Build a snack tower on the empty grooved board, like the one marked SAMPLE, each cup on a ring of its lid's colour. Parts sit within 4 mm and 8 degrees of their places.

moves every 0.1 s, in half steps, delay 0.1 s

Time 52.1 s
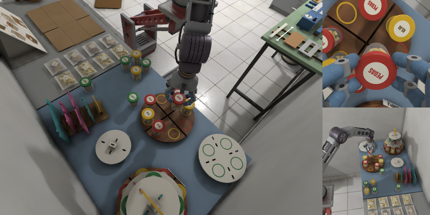C560 R529644342499600500597502477041t518471646i518528646m482528646r482471646e541539425

R552518462
R526514478
hold
R500500500
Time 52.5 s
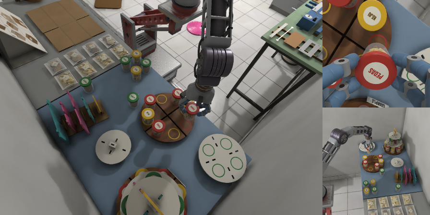C560 R542646332498600500597502477041t518471646i518528646m482528646r482471646e546547419

hold
R500504500
R502524500
R504548500
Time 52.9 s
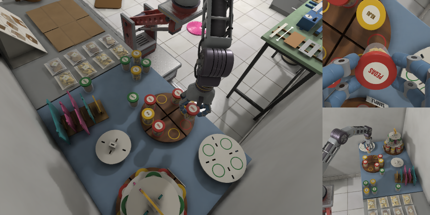C560 R542647332499600500597501477041t518471646i518528646m482528646r482471646e546547419

R502570500
R500576500
R500570500
R500554500
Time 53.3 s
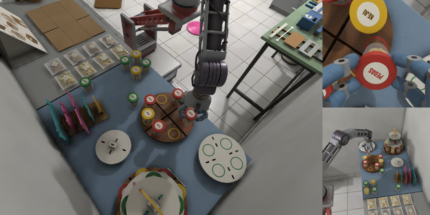C560 R543659332499600500597501477041t518471646i518528646m482528646r482471646e546554416

R500536500
R500522500
R500510500
hold
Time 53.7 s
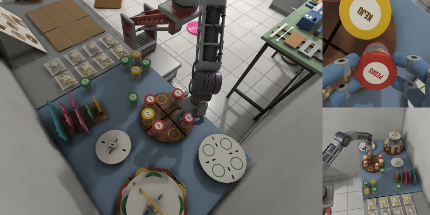C560 R543668332499600500597501477041t518471646i518528646m482528646r482471646e546558414

hold
Rt500505500i500493499m500493499r500507499
Rt500499500i500499500m500499500r500501500
Ri500501500m500501500r500499500
hold
R500502500t500499500i500501500m500501500r500499500
Rm500501500
Rt500496500i500504500m500504500r500496500
Rm500504500
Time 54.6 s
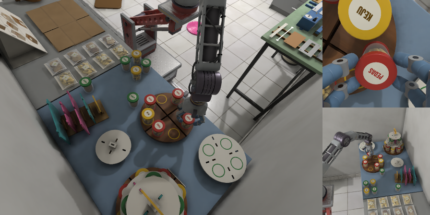C560 R543668332499600500597501477046t518469646i518530646m482530646r482469646e546558414

Rt500498500m500503500
Ri500502500m500502500
R500486500
R500460500t500499500
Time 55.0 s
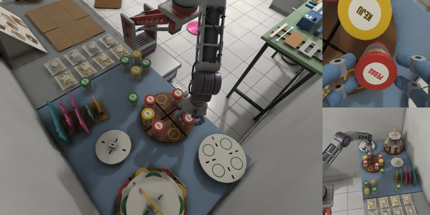C560 R543668332499600500597501477052t518466646i518534646m482534646r482466646e546558414

R486446516500506500500m500501500
R462450544500516500500
R440468568500522500500
R430486578500526500500
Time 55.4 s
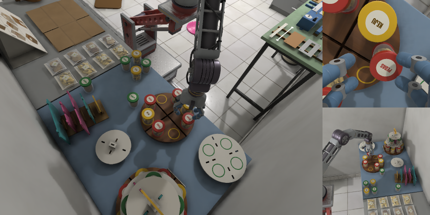C560 R538659337499600500596501471053t518465646i518534646m482534646r482466646e545550418

R428502582502528500500
R428506584502528500500
R428510584502528500500
R428510584500528500500
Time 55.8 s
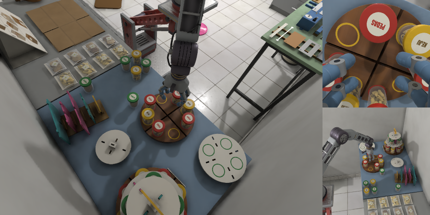C560 R523659354499600500588501453053t518465646i518534646m482534646r482466646e537537427

R428510582500528500500
R428510582500528500500
R426512582502528500500
R426510584502528500500
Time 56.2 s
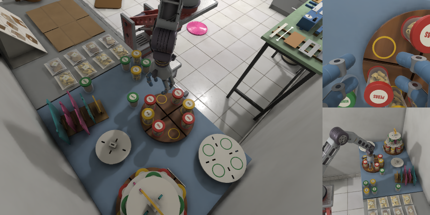C560 R508661372499600500577500436053t518465646i518534646m482534646r482466646e528530434

R428510582502528500500
R430510582500528500500
R428510582500528500500
R428510582500528500500
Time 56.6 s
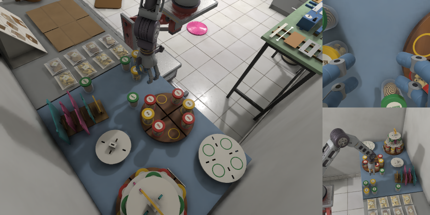C560 R494663389500600500562500422053t518465646i518534646m482534646r482466646e519525441

R434510574502524502500
R446508562502520502500
R464506542502514500500
R484502520500508500500
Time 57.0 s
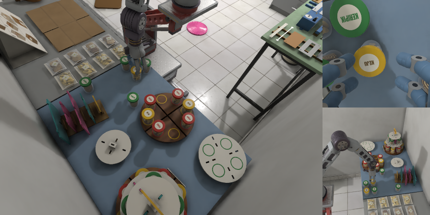C560 R481665403499600501549501413053t518465646i518534646m482534646r482466646e510523448

hold
hold
R500500500
R500510500
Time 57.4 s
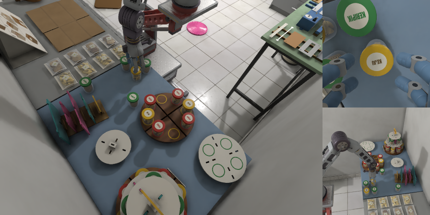C560 R480665404499600500547501412053t518465646i518534646m482534646r482466646e509523449

R500526500
R502538498
R502540500
R500530500
